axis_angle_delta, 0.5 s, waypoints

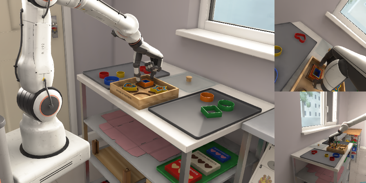R 614 -32 914, 1 1 -100, 97 -24 1, 36, tips 21 26 177, 21 106 178, 9 61 104, -14 58 93, -30 56 83. Base. Camera -435 -804 1391, 72 57 -39, 63 -78 3

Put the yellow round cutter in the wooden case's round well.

position: 1.3 5.7 1.9; rotation: -0.03 0.02 1.00 3.0; gripper: 3.7; thumb: 0.0 0.0 0.0; index: 0.0 0.0 0.0; middle: 0.0 0.0 0.1; ring: 0.0 -0.1 0.1; little: 0.0 0.0 0.0
base: 0.0 0.0 0.0
